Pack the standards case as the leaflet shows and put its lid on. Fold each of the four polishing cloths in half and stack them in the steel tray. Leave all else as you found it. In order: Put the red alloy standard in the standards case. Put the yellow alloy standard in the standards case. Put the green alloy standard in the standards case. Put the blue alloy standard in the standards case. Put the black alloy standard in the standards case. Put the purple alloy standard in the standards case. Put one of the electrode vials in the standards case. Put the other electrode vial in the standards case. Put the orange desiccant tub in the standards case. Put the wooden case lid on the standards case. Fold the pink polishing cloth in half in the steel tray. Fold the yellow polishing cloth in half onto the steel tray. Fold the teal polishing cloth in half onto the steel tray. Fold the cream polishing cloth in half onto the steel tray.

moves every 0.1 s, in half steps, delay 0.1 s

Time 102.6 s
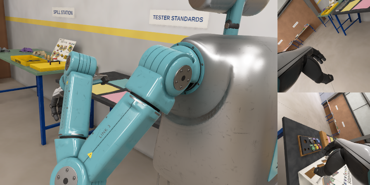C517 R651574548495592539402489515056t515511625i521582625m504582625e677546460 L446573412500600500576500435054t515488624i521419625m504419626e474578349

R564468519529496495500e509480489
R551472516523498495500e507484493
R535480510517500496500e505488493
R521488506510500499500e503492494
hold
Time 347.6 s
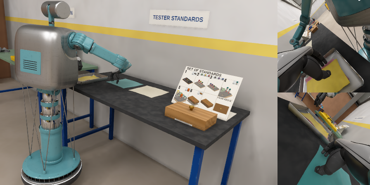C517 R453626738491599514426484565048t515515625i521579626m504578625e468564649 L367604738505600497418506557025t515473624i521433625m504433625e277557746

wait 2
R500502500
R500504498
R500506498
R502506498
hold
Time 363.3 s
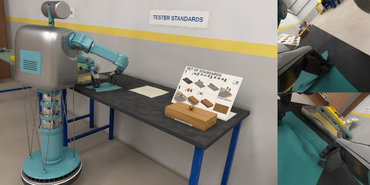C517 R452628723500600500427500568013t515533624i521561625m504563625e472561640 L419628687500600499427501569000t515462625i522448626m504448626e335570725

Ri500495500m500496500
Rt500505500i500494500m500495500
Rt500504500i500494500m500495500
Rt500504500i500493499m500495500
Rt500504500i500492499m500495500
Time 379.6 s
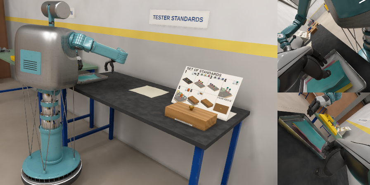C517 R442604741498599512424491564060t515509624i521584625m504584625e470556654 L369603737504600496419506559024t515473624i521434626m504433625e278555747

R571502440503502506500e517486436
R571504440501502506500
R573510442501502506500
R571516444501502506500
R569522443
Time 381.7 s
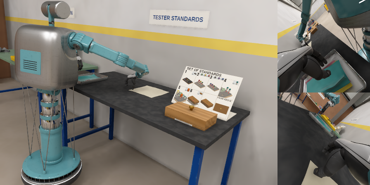C517 R490625702488598517427480565060t515509624i521584625m504584625e473557632 L369603737504600496419506559024t515473624i521434626m504433625e278555747

R509506495
R507506495
R504502496
hold
hold
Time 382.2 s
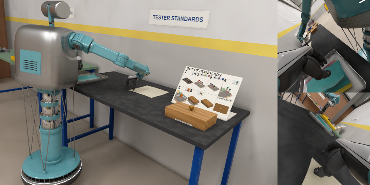C517 R492626701488598517427480565059t515510624i521584625m504584625e473558633 L369603737504600496419506559024t515473624i521434626m504433625e278555747

hold
R490500503t499498501
R475500507502500502500
R460500512504498504500
R448500516505496507500t502503500
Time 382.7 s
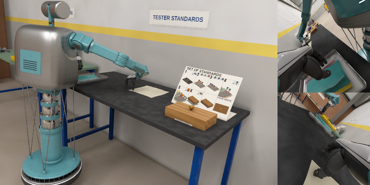C517 R488626702488598518427479565064t513505625i521584625m504584625e473558631 L369602737504600496419506559024t515473624i521434626m504433625e278555747

R442502517505496507500
R442502517505498509500t503505500
R442502515507498509500t504506500
R440502513507496509500t504507500
R440502511505496509500t504507500
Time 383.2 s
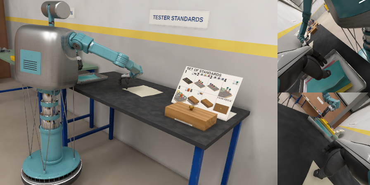C517 R474625706482596522426472561063t513506624i521584625m504584625e473558627 L369603737504600496419506559024t515473624i521434626m504433625e278555747

R440502511505498509500t504507500e501498492
R441502509505498507500
R439500505505496507500
R439500503505496507500t503503501
R442500499505498507500
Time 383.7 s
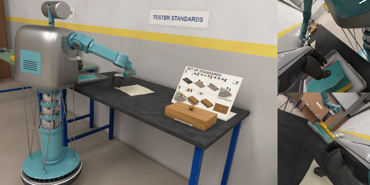C517 R458625708477594525426466558057t516512624i521584625m504584625e473557624 L369603737504600496419506559024t515473624i521434626m504433625e278555748

R442500497503498506500t502501501
R440502497503498506500t502501500
R440502497503498506500t502500500
R438502495503498508500
R440502495503498508500t502500500
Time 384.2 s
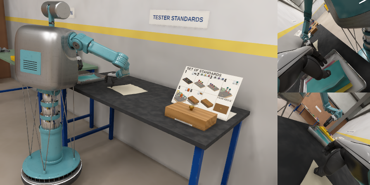C517 R442624708472592528427461556059t515511625i521584625m504584625e473558621 L369603737504600496419506559024t515473624i521434626m504433625e278555748

R440502497505498507500
R440502497505496507500
R438502497503496506500t503501500
R440502495503498506500t504501500e496510504
R440502495503498506500e496510504
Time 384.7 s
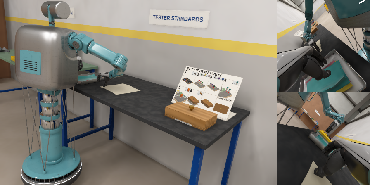C517 R426624707467590530427456552060t514509624i521584625m504584625e472560620 L369603737504600496419506559024t515473624i521434626m504433625e278555748

R440502497503498506500e493516505
R440502497505498507500e493518505
R440502497505498507500
R438502497503498506500
R438502497503498506500
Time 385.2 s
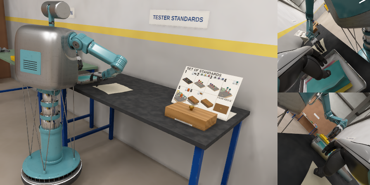C517 R411624706462587532428450549060t515510624i521584625m504584625e471562621 L369603737504600496419506559024t515473624i521434626m504433625e278555747

R440502497503498506500
R446502498503498506500
R454502499503498506500t503500500
R464502498
R474502499502498502500
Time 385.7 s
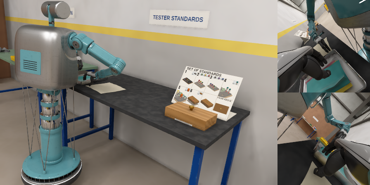C517 R397623706458584534430446547060t515510624i521584625m504584625e468568623 L369603737504600496419506559024t515473624i521434626m504433625e278555747

R486502500
hold
R498504500t502500500
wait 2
R500488502498502498500t500506500i500495500m500495500 Lt500506500i500495500m500495500
R502472502495502493500 Lt500511500i500489500m500489500
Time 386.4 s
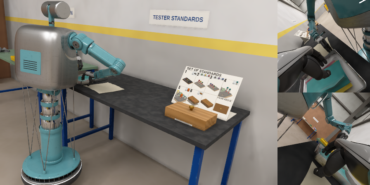C517 R394623705457584534430446546060t516509624i521584625m504584625e468569624 L369602737504600496419506559024t515473624i521434626m504433625e278555747

R517462508491504489500t499505500i500495500m500495500 Lt500511500i500489500
R535462512489506487500t499504500m500499500e529432525 Lm500493500
R552474518489508489500t500511499i500493499m500497499e521444512
R566488522489508491500t500501500i500498500m500499500e512462501
R570494520489506491500t500498500i500501500 L500500500t500501500
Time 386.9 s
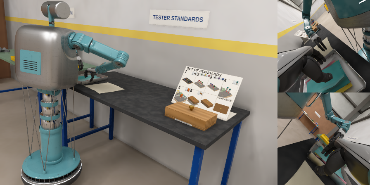C517 R401615708467590529427456553046t515518624i521578625m504579625e474555629 L369602737504600496419506559047t515484624i521422626m504422625e278555748

R570494522489506491500 L502500498
R572494522489506491500 L511502489500502500500
R572494522489506491500 L523504476502504500500
R572494522489508489500 L539504460502504500500
R572494524489508489500 L550504449502504502500
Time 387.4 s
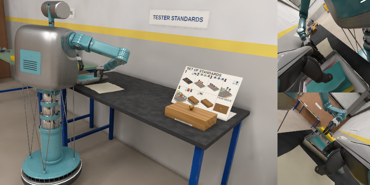C517 R421614713476595521427468561047t515516624i521578625m504578625e475550629 L371603734504600497420505560048t515485624i521422626m504422625e281555748

R572496522487508488500 L555506446502506502500
R570500518487506488500 L555506446502506502500
R569506514487506486500 L555506446502506500500
R569512510486508484500 L555506446502506500500e563500493
R568518508484508484500 L553506444500506502500e566498489
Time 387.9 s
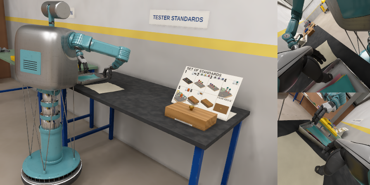C517 R441614718488599511429483568047t515516624i521578625m504578625e476548632 L385604720502600498423503564048t515485624i521422626m504422625e297557747

R564524505486508484500 L553506446502506502500e566500485
R546532503489506489500 L553508446502506500500e565504481
R526538501493504493500 L553510444502506500500e565506477
R510534501 L551516443500506500500e561508473
R504528500 L549522445500506500500
